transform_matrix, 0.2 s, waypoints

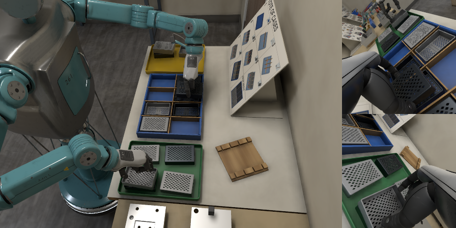R 438 -332 75, 0 0 -100, 93 36 0, 42, tips 15 7 125, 15 85 126, 6 44 75. L 572 39 76, -3 5 -100, 0 100 5, 42, tips 15 -8 124, 15 -83 126, 7 -45 62. Base. Camera 647 -716 826, -13 63 -76, 99 11 -8
right matrix: -0.363 0.932 -0.003 0.438 0.932 0.363 0.001 -0.332 0.002 -0.002 -1.000 0.075; gripper: 0.042; thumb: 0.015 0.007 0.125; index: 0.015 0.085 0.126; middle: 0.006 0.044 0.075
left matrix: -1.000 -0.001 -0.031 0.572 -0.002 0.999 0.046 0.039 0.031 0.046 -0.998 0.076; gripper: 0.042; thumb: 0.015 -0.008 0.124; index: 0.015 -0.083 0.126; middle: 0.007 -0.045 0.062
base: 0.000 0.000 0.000

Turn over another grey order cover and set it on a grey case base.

right matrix: -0.363 0.932 -0.003 0.438 0.932 0.363 0.002 -0.332 0.003 -0.002 -1.000 0.070; thumb: 0.015 0.008 0.125
left matrix: -0.999 0.000 -0.042 0.568 -0.003 0.998 0.062 0.038 0.042 0.062 -0.997 0.071; gripper: 0.026; thumb: 0.015 -0.019 0.124; index: 0.016 -0.073 0.125
